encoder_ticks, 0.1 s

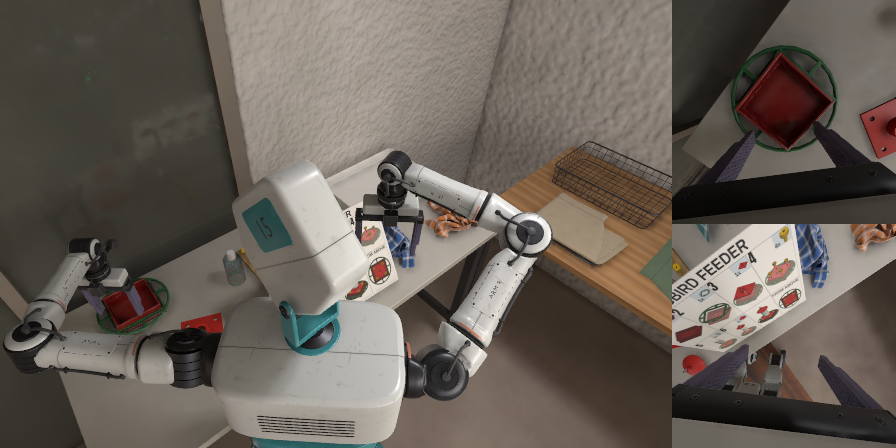R joints 127 36 -101 99 -58 97 -118, 414 -151 299, 0 0 -100, 0 -100 0, 128. L joints 63 93 -71 85 -88 82 -6, 347 612 61, 0 0 -100, 2 -100 0, 107. Torso joints 370. Base. Camera -359 -70 1120, 72 4 -69, 6 -100 0
3498,2455,901,3177,1383,3150,710,128,2761,3108,1244,3018,1047,2980,1976,107,370,0,0,2048

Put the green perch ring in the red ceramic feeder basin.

3498,2456,901,3177,1383,3150,710,128,2757,3116,1245,3011,1052,2979,2038,77,370,0,0,2048
